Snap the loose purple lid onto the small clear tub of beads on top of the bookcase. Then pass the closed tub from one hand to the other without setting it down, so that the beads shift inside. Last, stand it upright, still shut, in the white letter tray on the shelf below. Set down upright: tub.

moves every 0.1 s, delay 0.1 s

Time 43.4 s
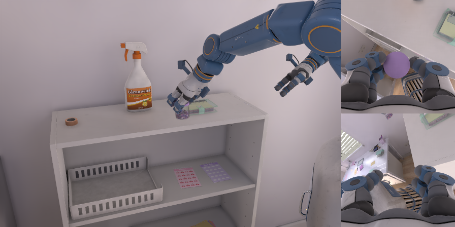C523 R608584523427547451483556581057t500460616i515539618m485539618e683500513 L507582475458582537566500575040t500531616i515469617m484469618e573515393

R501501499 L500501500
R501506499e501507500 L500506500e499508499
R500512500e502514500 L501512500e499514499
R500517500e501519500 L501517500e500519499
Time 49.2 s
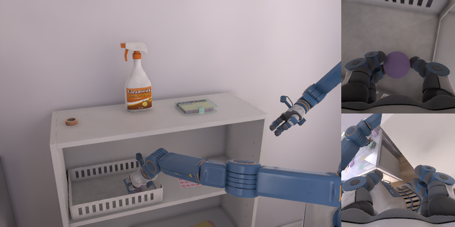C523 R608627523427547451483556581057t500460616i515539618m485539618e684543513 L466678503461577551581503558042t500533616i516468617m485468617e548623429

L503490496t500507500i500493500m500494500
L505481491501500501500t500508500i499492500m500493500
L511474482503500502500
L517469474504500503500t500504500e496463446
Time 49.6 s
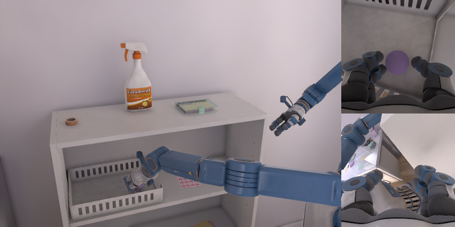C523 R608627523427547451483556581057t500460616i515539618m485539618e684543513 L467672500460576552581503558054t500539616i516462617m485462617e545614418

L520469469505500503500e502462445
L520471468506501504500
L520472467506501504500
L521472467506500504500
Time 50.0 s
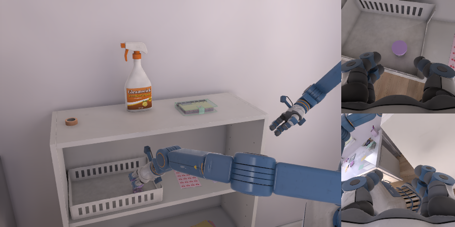C523 R608627523427547451483556581057t500460616i515539618m485539618e684543513 L475661488456570557581503558059t500541616i515460617m485460617e547601401

L521472468507500504500
L520473470506501504500
L516478475505501503500
L511484482504500502500
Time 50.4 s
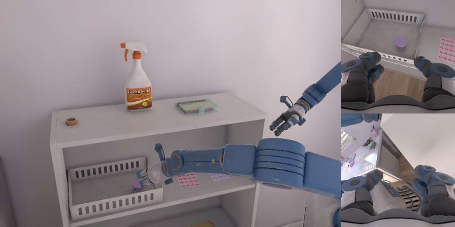C523 R608627523427547451483556581057t500460616i515539618m485539618e684543513 L484649474452561563581503558059t500542616i515459617m485460617e555584385

L506491491
hold
hold
hold
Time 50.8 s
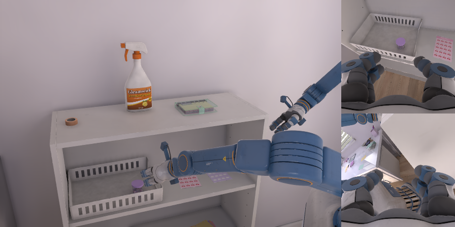C523 R608627523427547451483556581057t500460616i515539618m485539618e684543513 L487645469451558565581502558059t500542616i515459617m485460617e559579381

hold
hold
hold
hold
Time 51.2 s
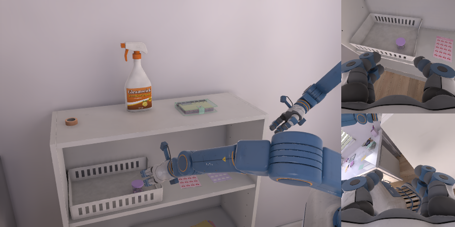C523 R608627523427547451483556581057t500460616i515539618m485539618e684543513 L487645469451558565581502558059t500542616i515459617m485460617e559580381

hold
hold
hold
hold
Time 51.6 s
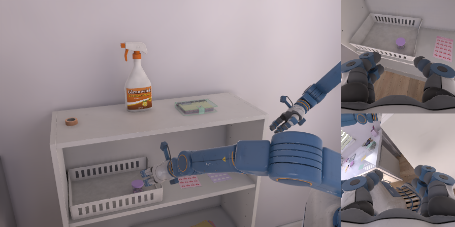C523 R608627523427547451483556581057t500460616i515539618m485539618e684543513 L487645469451558565581502558059t500542616i515459617m485460617e559580381

done
